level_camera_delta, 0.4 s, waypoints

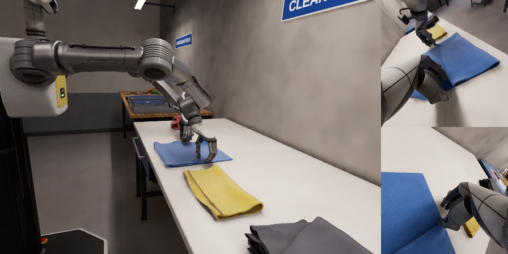R 71 374 951, -13 99 -4, 83 8 -55, 31, tips 15 27 134, 25 74 135, 6 75 135, -11 75 131. L -31 373 1221, -15 99 -5, -36 -1 93, 32, tips 15 -27 134, 25 -75 135, 7 -75 135, -11 -75 131. Base. Camera 1227, 1 24 97, 100 -3 0

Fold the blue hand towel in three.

R524495499502494495501t500500500i500500500m500500500r500500500 L515494517501494498501t500500500 B500500500
